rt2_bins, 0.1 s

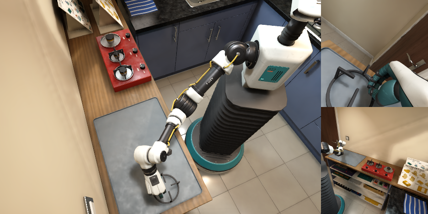R 593 -434 995, 12 8 -99, 84 52 15, 0, tips 16 40 123, 24 54 125, 6 53 124, -9 41 58, -21 39 52. Base. Camera 694 -412 1975, -48 -8 -87, -16 99 0

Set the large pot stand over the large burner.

0 125 127 141 133 130 118 255 128 128 128 128 128 128 128 128 128 128 128 128 128 128 128 128 128 128
